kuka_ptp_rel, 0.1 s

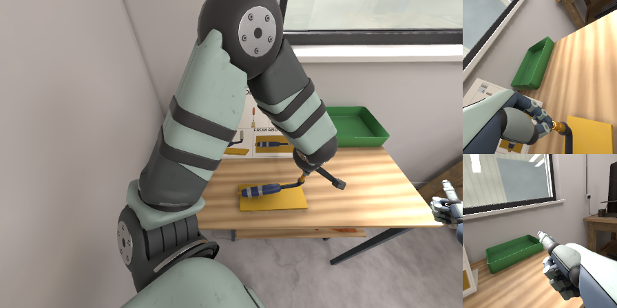R joints 112 45 52 103 -1 7 -9, 597 -64 1070, 9 86 -51, 100 -6 7, 0, tips 55 80 67, 19 34 50, 5 31 48, -10 29 45. L joints 148 7 23 123 35 7 23, 497 176 1016, 1 0 -100, -95 -31 -1, 0, tips 12 -34 103, 19 -40 103, 5 -51 106, -8 -35 48. Torso joints 757. Base. Head 52 49. Camera 104 59 1487, 41 52 -75, 78 -62 0

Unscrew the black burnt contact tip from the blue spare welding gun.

R: PTP_REL {A1 0.06, A2 0.02, A3 0.00, A4 0.13, A5 0.04, A6 0.10, A7 0.00}
L: PTP_REL {A1 0.20, A2 -0.39, A3 0.28, A4 -0.25, A5 0.58, A6 -0.97, A7 0.95}
